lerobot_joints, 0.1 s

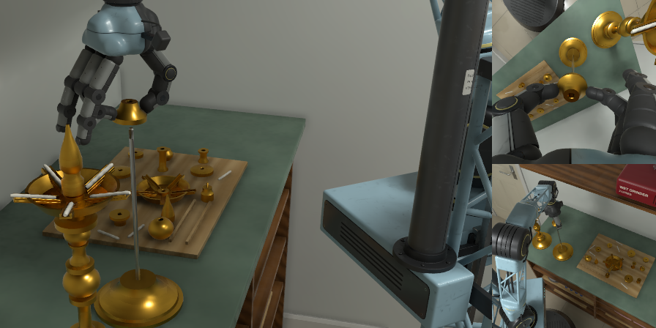R joints -33 15 39 105 -11 63 -31, 297 531 366, 1 1 -100, -28 96 1, 45, tips 0 -38 160, 30 95 176, 0 30 160, -30 95 176. Torso joints 546. Base. Camera -689 796 756, 81 -39 -43, -42 -91 3
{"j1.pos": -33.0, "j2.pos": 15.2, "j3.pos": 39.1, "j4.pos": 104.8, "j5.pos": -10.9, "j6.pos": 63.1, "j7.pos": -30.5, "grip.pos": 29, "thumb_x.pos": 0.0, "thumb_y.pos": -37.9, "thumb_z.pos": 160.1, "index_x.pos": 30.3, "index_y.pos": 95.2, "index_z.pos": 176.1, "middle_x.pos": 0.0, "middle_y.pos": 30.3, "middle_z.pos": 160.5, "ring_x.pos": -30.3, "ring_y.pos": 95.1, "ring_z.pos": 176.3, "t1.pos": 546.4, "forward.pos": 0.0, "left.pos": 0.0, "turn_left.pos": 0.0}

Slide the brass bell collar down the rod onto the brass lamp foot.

{"j1.pos": -33.2, "j2.pos": 15.4, "j3.pos": 39.1, "j4.pos": 105.6, "j5.pos": -10.9, "j6.pos": 62.3, "j7.pos": -30.1, "grip.pos": 20, "thumb_x.pos": 0.0, "thumb_y.pos": -21.8, "thumb_z.pos": 153.1, "index_x.pos": 30.3, "index_y.pos": 95.3, "index_z.pos": 175.8, "middle_x.pos": 0.0, "middle_y.pos": 6.2, "middle_z.pos": 148.1, "ring_x.pos": -30.3, "ring_y.pos": 95.3, "ring_z.pos": 176.2, "t1.pos": 546.5, "forward.pos": 0.2, "left.pos": 0.0, "turn_left.pos": 0.0}
